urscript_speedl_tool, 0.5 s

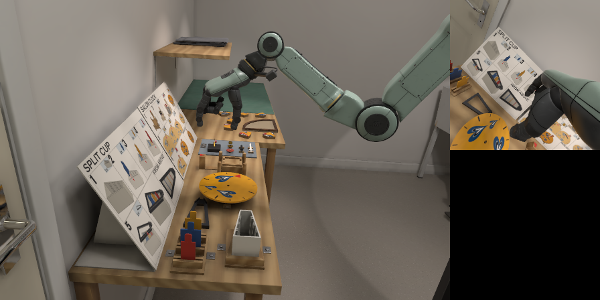R -10 302 897, -10 99 4, -99 -9 -13, 56, tips 20 4 149, 20 104 150, 8 53 90, -13 49 80. Camera 567, 2 40 92, 100 -5 0

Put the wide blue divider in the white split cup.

speedl(in_tool([0.201, 0.058, 0.090, -0.25, -0.09, -0.95]), a=5)
rq_move(196)
set_thumb([0.000, 0.033, 0.000])
set_index([0.000, -0.034, 0.000])
set_middle([0.000, 0.000, 0.000])
set_ring([0.000, 0.000, 0.000])
